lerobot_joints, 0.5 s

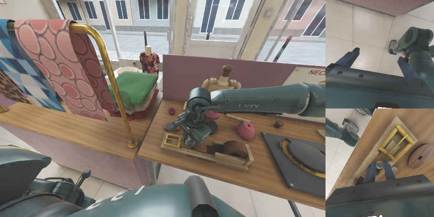R joints 100 18 -105 108 -85 76 127, 379 -15 829, 0 0 -100, 63 77 0, 23. L joints 70 88 -148 134 18 -46 79, 105 340 607, -1 0 -100, -1 -100 0, 110. Torso joints 286. Base. Camera 111 22 1222, 73 19 -65, 26 -97 0
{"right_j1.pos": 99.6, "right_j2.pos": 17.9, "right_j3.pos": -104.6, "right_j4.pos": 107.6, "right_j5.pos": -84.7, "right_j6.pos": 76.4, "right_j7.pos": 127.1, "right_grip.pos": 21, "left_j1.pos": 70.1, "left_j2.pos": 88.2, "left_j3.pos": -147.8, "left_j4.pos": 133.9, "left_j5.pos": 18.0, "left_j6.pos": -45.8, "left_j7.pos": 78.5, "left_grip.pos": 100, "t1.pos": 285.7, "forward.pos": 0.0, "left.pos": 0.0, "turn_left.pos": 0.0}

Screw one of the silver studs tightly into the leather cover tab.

{"right_j1.pos": 100.9, "right_j2.pos": 17.5, "right_j3.pos": -106.0, "right_j4.pos": 107.5, "right_j5.pos": -83.6, "right_j6.pos": 75.1, "right_j7.pos": 155.1, "right_grip.pos": 35, "left_j1.pos": 70.2, "left_j2.pos": 88.6, "left_j3.pos": -147.7, "left_j4.pos": 134.2, "left_j5.pos": 18.2, "left_j6.pos": -46.0, "left_j7.pos": 78.0, "left_grip.pos": 100, "t1.pos": 284.5, "forward.pos": 0.0, "left.pos": 0.0, "turn_left.pos": 0.0}
